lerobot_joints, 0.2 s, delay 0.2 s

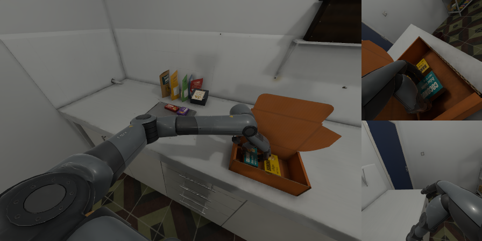R joints -41 57 104 143 -112 107 -82, 268 -472 350, 74 -13 -66, -10 -99 9, 96, tips 17 -13 122, 29 106 123, 6 107 125, -18 107 121. L joints 67 28 -62 93 78 -60 -21, 552 -125 43, 12 1 -99, 1 100 1, 50, tips 17 -13 124, 27 -80 124, 6 -79 124, -14 -42 56. Torso joints 625. Base. Head 24 40. Camera 128 35 510, 70 32 -64, 41 -91 0
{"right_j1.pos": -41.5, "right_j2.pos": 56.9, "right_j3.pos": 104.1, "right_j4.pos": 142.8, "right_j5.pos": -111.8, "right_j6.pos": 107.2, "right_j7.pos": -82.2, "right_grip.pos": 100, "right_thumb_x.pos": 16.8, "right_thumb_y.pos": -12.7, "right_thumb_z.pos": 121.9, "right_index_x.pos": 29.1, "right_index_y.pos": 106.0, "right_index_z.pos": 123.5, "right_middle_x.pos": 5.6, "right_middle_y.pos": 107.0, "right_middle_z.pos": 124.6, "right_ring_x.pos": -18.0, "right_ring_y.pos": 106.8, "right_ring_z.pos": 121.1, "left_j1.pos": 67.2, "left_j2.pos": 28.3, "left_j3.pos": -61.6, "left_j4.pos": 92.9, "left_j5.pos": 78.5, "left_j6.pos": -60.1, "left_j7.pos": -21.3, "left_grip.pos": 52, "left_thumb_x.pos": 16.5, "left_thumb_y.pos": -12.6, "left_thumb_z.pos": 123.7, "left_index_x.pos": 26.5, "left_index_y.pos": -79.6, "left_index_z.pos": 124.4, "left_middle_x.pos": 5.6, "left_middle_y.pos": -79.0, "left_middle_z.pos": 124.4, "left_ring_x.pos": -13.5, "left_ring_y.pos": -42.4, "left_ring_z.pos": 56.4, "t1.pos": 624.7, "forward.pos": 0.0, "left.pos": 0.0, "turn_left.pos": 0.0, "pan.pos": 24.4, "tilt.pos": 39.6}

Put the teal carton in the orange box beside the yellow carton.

{"right_j1.pos": -41.5, "right_j2.pos": 56.9, "right_j3.pos": 104.1, "right_j4.pos": 142.9, "right_j5.pos": -111.8, "right_j6.pos": 107.2, "right_j7.pos": -82.2, "right_grip.pos": 100, "right_thumb_x.pos": 16.8, "right_thumb_y.pos": -12.7, "right_thumb_z.pos": 121.9, "right_index_x.pos": 29.1, "right_index_y.pos": 105.9, "right_index_z.pos": 123.5, "right_middle_x.pos": 5.6, "right_middle_y.pos": 107.0, "right_middle_z.pos": 124.6, "right_ring_x.pos": -18.0, "right_ring_y.pos": 106.8, "right_ring_z.pos": 121.1, "left_j1.pos": 66.2, "left_j2.pos": 28.0, "left_j3.pos": -62.3, "left_j4.pos": 92.6, "left_j5.pos": 77.5, "left_j6.pos": -59.1, "left_j7.pos": -21.8, "left_grip.pos": 37, "left_thumb_x.pos": 17.3, "left_thumb_y.pos": -20.2, "left_thumb_z.pos": 123.2, "left_index_x.pos": 26.6, "left_index_y.pos": -76.0, "left_index_z.pos": 124.2, "left_middle_x.pos": 5.6, "left_middle_y.pos": -74.5, "left_middle_z.pos": 123.9, "left_ring_x.pos": -13.4, "left_ring_y.pos": -42.4, "left_ring_z.pos": 56.3, "t1.pos": 624.7, "forward.pos": 0.0, "left.pos": 0.0, "turn_left.pos": 0.0, "pan.pos": 24.2, "tilt.pos": 39.6}
